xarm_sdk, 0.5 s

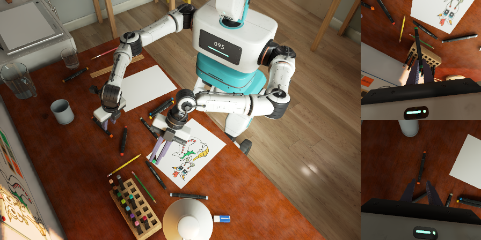R 615 -237 90, 0 -29 -96, -100 8 -3, 37. L 674 80 208, 51 -12 -85, -31 90 -31, 13. Base. Camera 1034 441 1133, -48 -34 -81, -60 80 2
right.set_servo_cartesian([615.3, -236.8, 90.5, -178.4, -16.8, -95.0])
right.set_gripper_position(245)
left.set_servo_cartesian([673.6, 80.0, 207.9, -160.0, 24.8, -152.5])
left.set_gripper_position(85)
base.move(0.0, 0.0, 0.0)

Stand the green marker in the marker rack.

right.set_servo_cartesian([620.0, -266.2, 64.5, -179.9, -21.8, -98.4])
left.set_servo_cartesian([707.2, 65.4, 216.1, -162.9, 39.6, -168.9])
left.set_gripper_position(0)
base.move(-0.1, 0.0, 0.0)
